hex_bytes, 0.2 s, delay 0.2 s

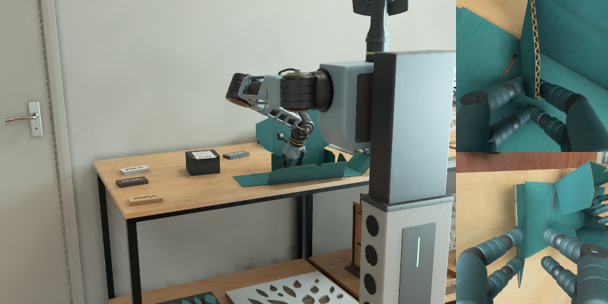R 527 467 1944, -66 73 -18, -70 -69 -20, 18, tips 19 -16 131, 19 18 131, -19 19 131, -19 -18 130. L 217 522 1877, -17 89 42, 74 -17 65, 0, tips 19 1 129, 19 -12 130, -19 -7 127, -19 2 128. Base. Camera 545, -1 23 97, 100 3 0

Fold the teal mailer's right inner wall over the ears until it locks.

7FD63181A9087ED818D708008008008008008008008008008007ED8048047FD804800800800FF3800800800800800800800800800800800800800802803
